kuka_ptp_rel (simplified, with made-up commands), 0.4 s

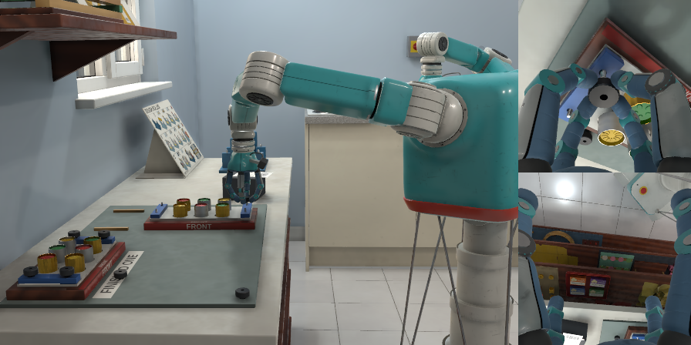R joints 80 81 -42 138 119 -101 -9, 281 -266 257, 0 0 -100, 0 100 0, 126, tips 0 -73 123, 72 0 123, 0 72 123, -72 0 123. L joints 97 57 -105 86 -73 66 164, 528 280 84, 0 0 -100, -52 85 0, 21, tips 0 17 122, 18 0 122, 0 -18 123, -17 0 122. Torso joints 399. Base. Camera -506 1372 457, 65 -73 -20, -75 -66 -2

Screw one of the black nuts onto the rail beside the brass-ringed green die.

L: PTP_REL {A1 -1.62, A2 -0.71, A3 -0.44, A4 -0.27, A5 -1.04, A6 -1.69, A7 0.29}
L: GRIP(5.7)
L: SET_middle({middle_x 0.0, middle_y 0.2, middle_z -1.1})
